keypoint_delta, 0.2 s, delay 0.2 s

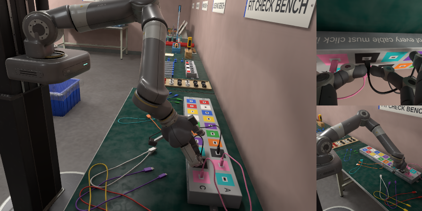R 161 452 654, 61 78 14, -2 -16 99, 5, tips 0 -17 159, 30 94 176, 0 11 161, -30 102 174. Base. Camera 1280, 2 39 92, 100 -6 0

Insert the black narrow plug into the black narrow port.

R500506501500500505500501495t500523484i500503499m500466472r500507495 B500500500
